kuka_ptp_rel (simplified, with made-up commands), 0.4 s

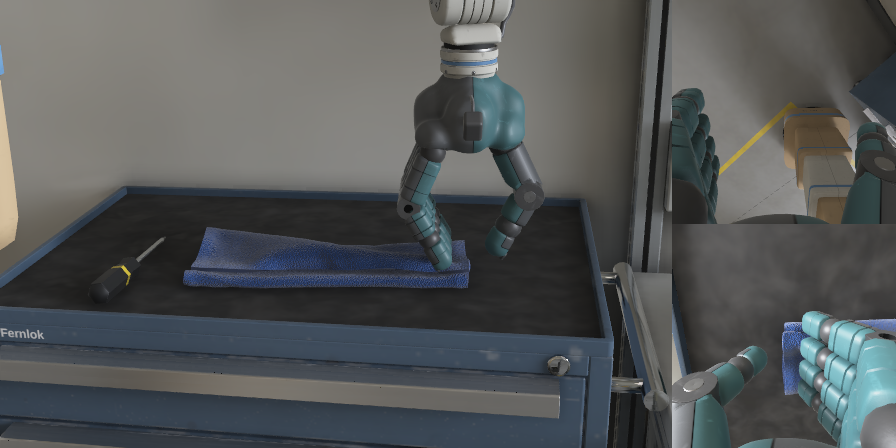R joints -54 97 87 110 -41 -75, 160 -717 55, -2 0 -100, 65 76 -1, 36, tips 0 -33 180, 43 29 184, 14 29 184, -14 29 184, -43 29 184. L joints 49 13 57 15 -104 97, 652 242 98, 0 0 -100, 0 -100 0, 156, tips 0 97 180, 43 -93 183, 14 -93 183, -14 -93 183, -43 -93 183. Torso joints 728. Camera -586 -41 407, 79 -53 -32, -56 -82 -3

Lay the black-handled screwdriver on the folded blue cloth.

R: PTP_REL {A1 6.56, A2 -1.19, A3 -4.81, A4 1.24, A5 -12.25, A6 -1.90}
R: GRIP(36.2)
L: PTP_REL {A1 0.06, A2 0.00, A3 -0.15, A4 0.00, A5 0.07, A6 -0.02}
